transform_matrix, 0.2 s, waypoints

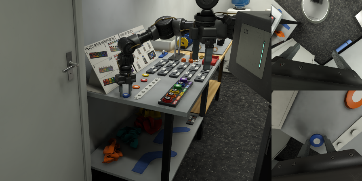R 580 -479 13, -1 0 -100, -94 -34 0, 45. L 371 110 385, 0 0 -100, 0 100 0, 110. Base. Camera 696 990 656, -11 -92 -39, -99 11 2
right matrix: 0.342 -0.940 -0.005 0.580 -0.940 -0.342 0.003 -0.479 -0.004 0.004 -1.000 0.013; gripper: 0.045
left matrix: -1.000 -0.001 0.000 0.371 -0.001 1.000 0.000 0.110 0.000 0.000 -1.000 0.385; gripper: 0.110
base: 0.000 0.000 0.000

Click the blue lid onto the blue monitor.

right matrix: 0.342 -0.940 -0.005 0.580 -0.940 -0.342 0.002 -0.479 -0.004 0.004 -1.000 0.019; gripper: 0.035
